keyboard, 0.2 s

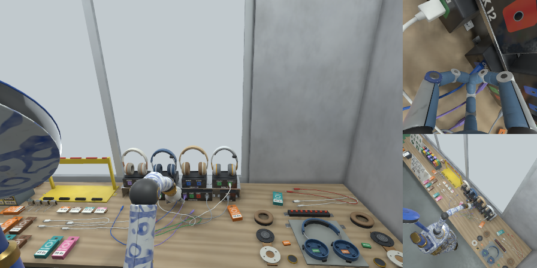R -170 749 1020, 8 79 61, 90 -31 29, 0, tips 0 -8 133, 5 3 130, -7 7 134. Base. Camera 784, -1 33 94, 100 4 0

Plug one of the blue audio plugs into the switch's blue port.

> r9 s14 k1 e1 z3 thumb 0 -17 8 index 17 10 10 middle -19 11 12
